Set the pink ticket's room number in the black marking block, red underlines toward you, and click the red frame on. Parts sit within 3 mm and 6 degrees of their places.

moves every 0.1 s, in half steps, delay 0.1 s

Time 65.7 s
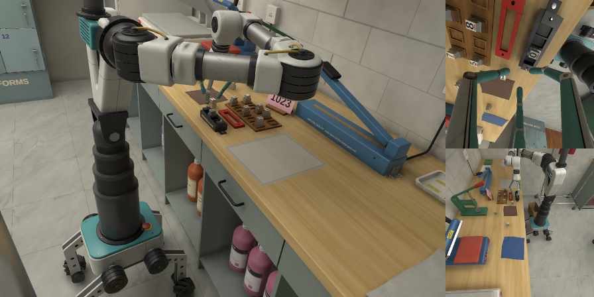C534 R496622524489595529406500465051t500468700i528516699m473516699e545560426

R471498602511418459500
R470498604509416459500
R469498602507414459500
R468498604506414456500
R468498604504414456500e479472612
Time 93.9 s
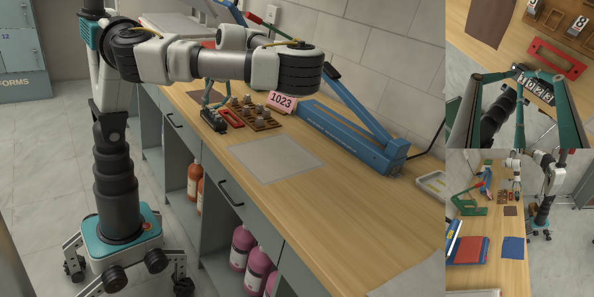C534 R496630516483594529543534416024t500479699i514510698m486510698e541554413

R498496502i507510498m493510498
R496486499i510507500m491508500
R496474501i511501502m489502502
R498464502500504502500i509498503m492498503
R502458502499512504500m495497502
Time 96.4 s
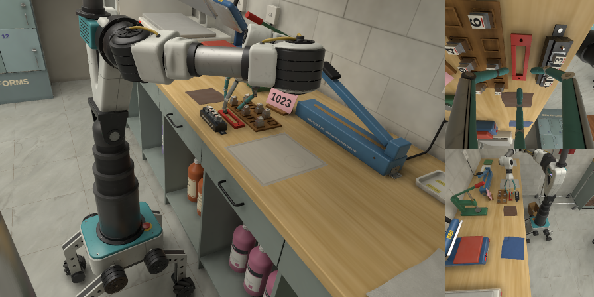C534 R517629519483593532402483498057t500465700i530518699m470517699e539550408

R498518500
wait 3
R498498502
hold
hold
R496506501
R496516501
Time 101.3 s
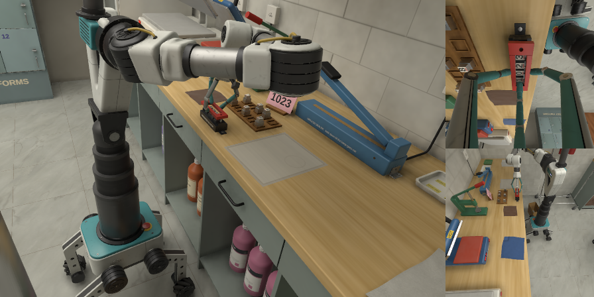C534 R500625509483593532402482501036t500472699i526517699m487507696e536548401

R499506504
R498508502
R498510502
R498510502
R498510502
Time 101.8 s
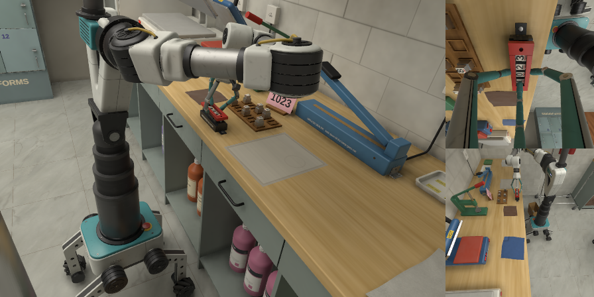C534 R500627509482593532402481500036t500472699i526517699m487507696e536550402

R496510501
R496508501
R496506501
hold
R498500502
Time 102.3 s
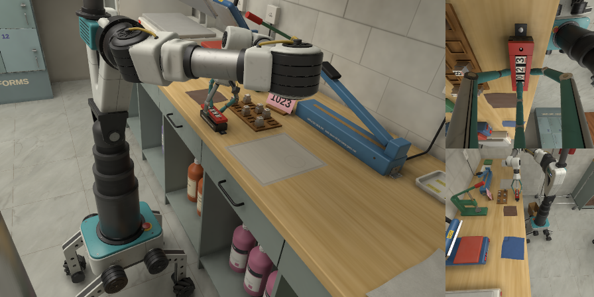C534 R500629509482593532402481500036t500472699i526517699m487507696e537550402

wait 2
R498500502t500504499i495493498
Rt500499500i500499500
R498498502i501500500m499501500
R498494500t500499500i501500500m498501500
R498486500t500498500i502500500m497501500
R496478499t500497500i502501500m497502500
R496478501t500497500i503501500
R496482501t500499500i502501500m496503501
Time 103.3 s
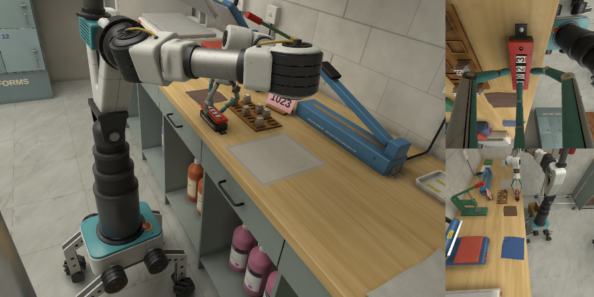C534 R500628509482593532402481500043t500468699i529518699m484509696e536550402

Ri500499500m490505502
Rt500499501m490506503
R498496502i499498501m492504502
Rm496502501
hold
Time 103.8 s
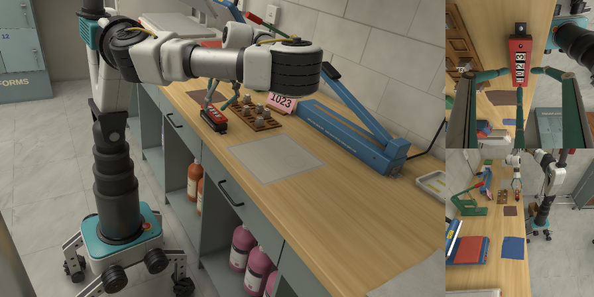C534 R500626509482593532402481500054t500466700i530518700m472516699e536549402

hold
Rt500506500i495497500m505498501
R496498499t500511500i490494500m509495501
R496500499t500512500i489494500m510494500
R497500497500502498500t500505499i494496498m506496498
Rt500501500i498499500m502499500
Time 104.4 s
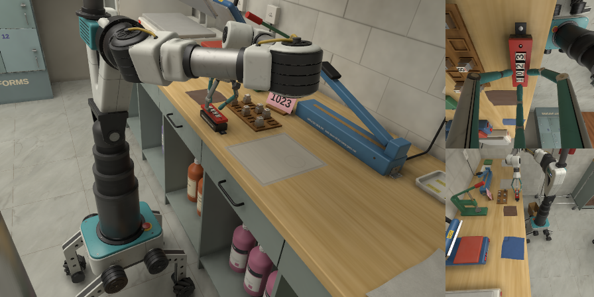C534 R500626509482593532402481500031t500478700i519511700m481511700e536549402

R496500499t500504499i495497499m504498499
R496500499t500510498i488493497m512493497
Rt500501500i498499500m502499500
R496498499i505503502m496503502
R496498499i507504502m493504502
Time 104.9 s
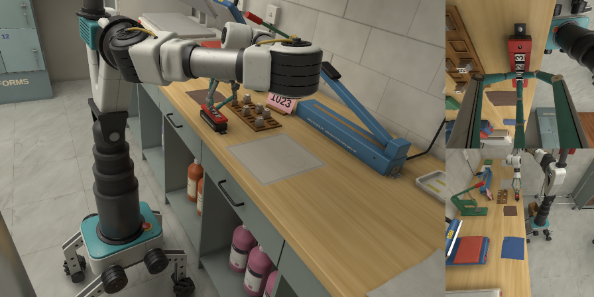C534 R500626509483593532402482501017t500483698i512507698m487507698e536549401

R496502501t500498501
R498506502
R498510502e497500493
R498512500
R496516499
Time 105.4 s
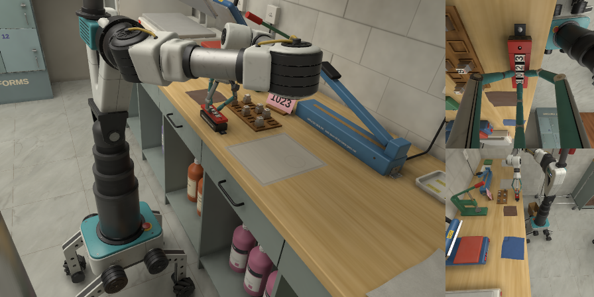C534 R500627509483593532402482501027t500480699i517510699m482510699e536550401

R496520501
R496524501i501499501
R494528501t500497501
R494528501i503498501
R494530501t500496502
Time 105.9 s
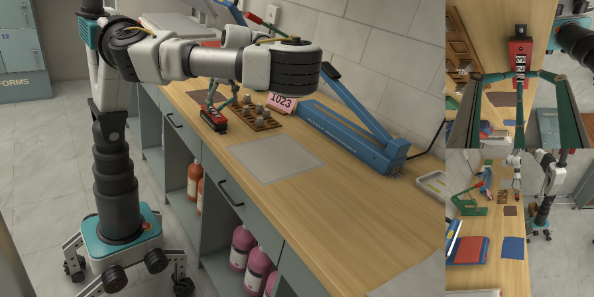C534 R500627509484593533401483501025t500482698i515512698m482510699e536549401

Rt500500501i498496500m506497498
R494530501t500507499i490491498m514492496
Rt500512496i483487494m519489492
Rt500511498m514492494
Rt500502501i493491498m503498499
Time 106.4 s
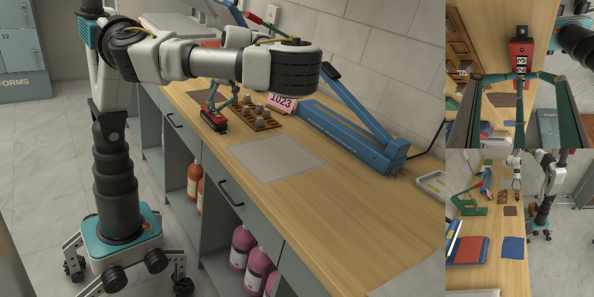C534 R500629508484593532401483501005t500490695i509510696m496502695e536550401

Rt500495503i504497503m491505504
R495510505t500493503i506497503m489506505
R495494505t500486504i512501504m484509505
R495484505t500479505i519506505m482510503
R497478505t500478504i521508504m483509501
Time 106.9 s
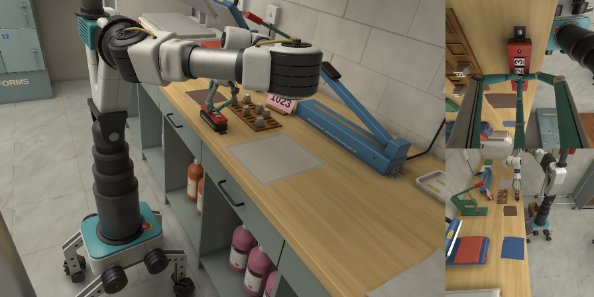C534 R500629508483593532402482501012t500488696i508509695m487508698e536550401

R497482503502500500500t500478503i520509503
R495492503t500487501i513506501
R495494505504500501500t500498500i503502500
R495498505506500501500t500503500i498499500
R495502505i496498500
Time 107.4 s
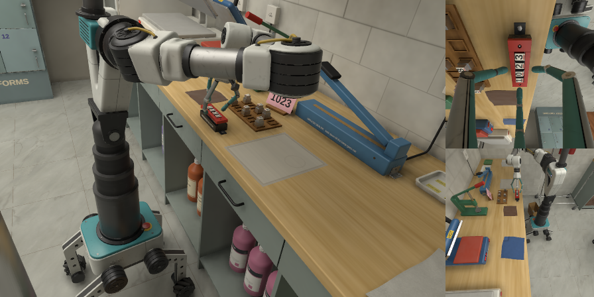C534 R500626510483593533402482500059t500463700i533519700m470517699e536549401

R495508503
R496512501
R498514502
R498514502
R498510502
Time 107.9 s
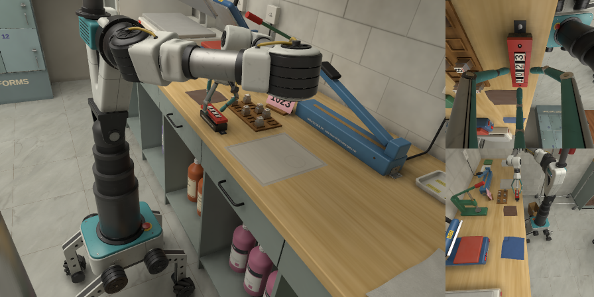C534 R499628510482592535402481500055t500466700i530517700m470517699e536551400

hold
hold
hold
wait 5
Rt500505500i495497500m504498501
hold
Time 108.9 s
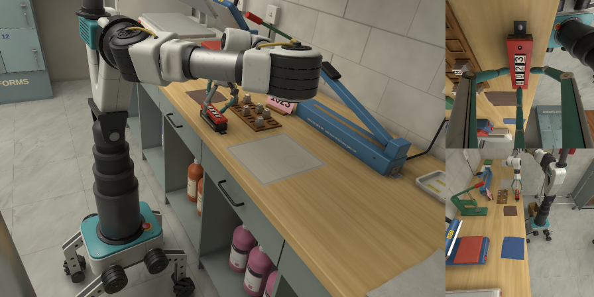C534 R499629510482592535402481500054t500466700i529517700m470517699e536551400

Rt500505500i499500500m504498500
Rt500503499i495497499m503498499
Rt500506498i492495497m506497498
hold
Rt500507499i491494498m504498499
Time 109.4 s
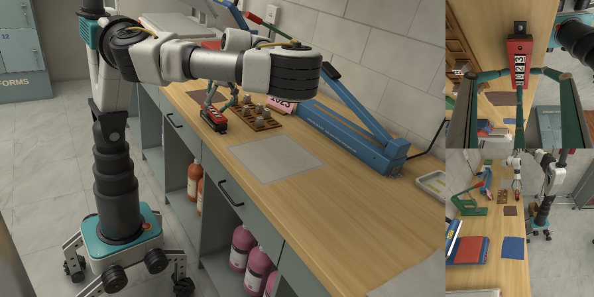C534 R500629510482592535402481500044t500470699i527516699m478512698e536551400

Rt500506499
hold
Ri492494498
hold
R496494501
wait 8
Rt500503499i496497499
R498498502t500501500i500500501
Rt500499500i501500500m499501500
R498494502t500499500i501501500m498501500
R496484501t500498500i501501499m497502500
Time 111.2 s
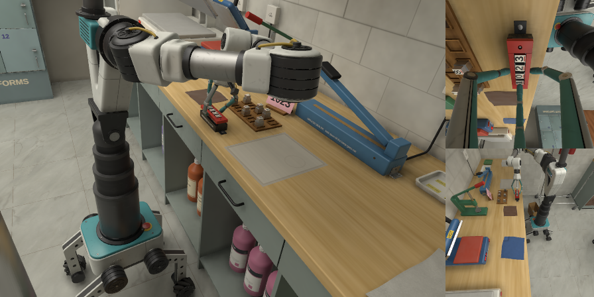C534 R499629510482592535402481500046t500468700i528517700m480512698e536551400

R496468499t500497500i502501500m497502500
R496444499t500492500i507504500m489506501
R495424497500502498500t500487500i511506500m485509501e486472482
R489408493501502494500t500487500i512506500m484509501e482460480
R484404488500502490500i507504500e483458478
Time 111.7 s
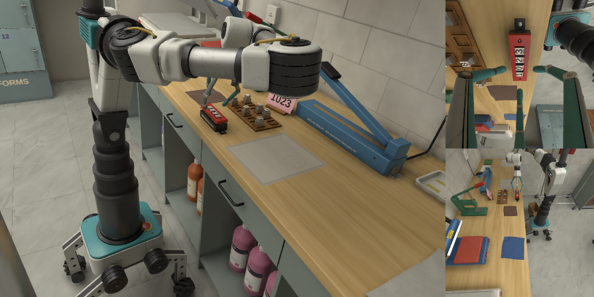C534 R499619510483592535402482501072t500456700i537522700m466520699e535548400

R481412483501502488500
R480428481499502487500m498501500
R480452481499502485500
R478474481499502485500
R479490483499502487500
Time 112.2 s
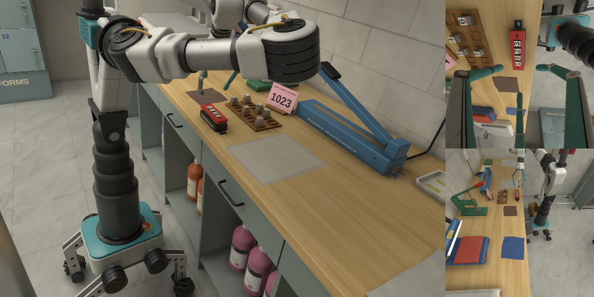C534 R496604506493593536400492502084t500451700i542524700m458524699e532539397

R483496486496502489500
R486498489
R489498493497500493500
hold
hold
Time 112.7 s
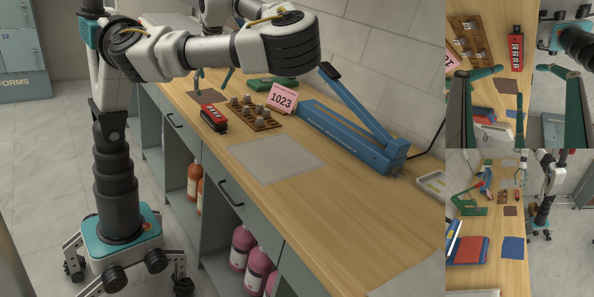C534 R494604503499594534400498503084t500451700i542524700m458524699e531537398

hold
hold
hold
hold
hold
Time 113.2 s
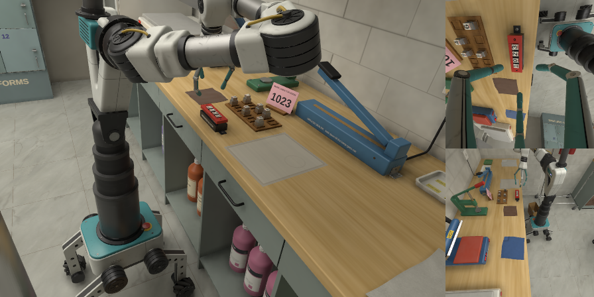C534 R494604503499594534400498503084t500451700i542524700m458524699e531536398

hold
hold
hold
hold
hold
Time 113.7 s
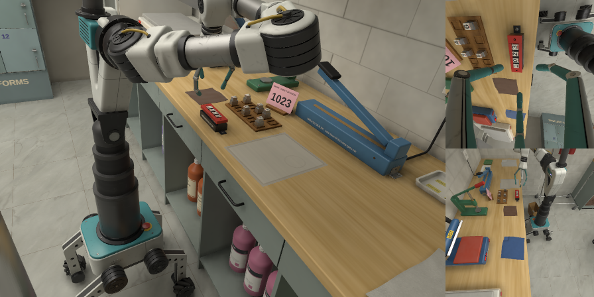C534 R494604503499594534400498503084t500451700i542524700m458524699e531536398

done
